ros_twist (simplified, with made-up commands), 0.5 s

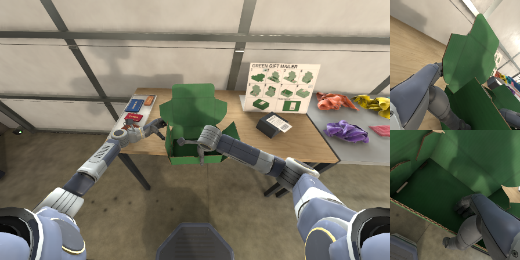R 452 -30 807, -25 1 -97, 97 2 -25, 67, tips 15 6 124, 21 88 125, 4 87 125, -12 83 122, -27 85 109. L 579 127 872, -10 -96 -25, -99 10 0, 96, tips 14 25 115, 21 -118 116, 4 -119 118, -12 -120 114, -28 -115 94. Base. Head 0 49. Camera 110 1 1401, 66 0 -75, 0 -100 0

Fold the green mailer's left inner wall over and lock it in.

right_twist: {linear: {x: 0.000, y: 0.000, z: 0.000}, angular: {x: 0.00, y: 0.00, z: 0.00}}
right_gripper: {position: 0.066}
right_thumb: {thumb_x: 0.000, thumb_y: 0.000, thumb_z: 0.000}
right_index: {index_x: 0.000, index_y: 0.000, index_z: 0.000}
right_middle: {middle_x: 0.000, middle_y: 0.000, middle_z: 0.000}
right_ring: {ring_x: 0.000, ring_y: 0.000, ring_z: 0.000}
right_little: {little_x: 0.000, little_y: 0.000, little_z: 0.000}
left_twist: {linear: {x: -0.093, y: -0.027, z: 0.030}, angular: {x: 0.01, y: 0.01, z: 0.14}}
left_gripper: {position: 0.096}
left_thumb: {thumb_x: 0.002, thumb_y: 0.000, thumb_z: 0.000}
left_index: {index_x: -0.001, index_y: 0.000, index_z: 0.002}
left_middle: {middle_x: 0.000, middle_y: 0.000, middle_z: 0.000}
left_ring: {ring_x: 0.000, ring_y: 0.000, ring_z: 0.000}
left_little: {little_x: 0.000, little_y: 0.000, little_z: 0.000}
cmd_vel: {linear: {x: 0.000, y: 0.000}, angular: {z: 0.000}}
head: {pan: 0.00, tilt: 0.00}
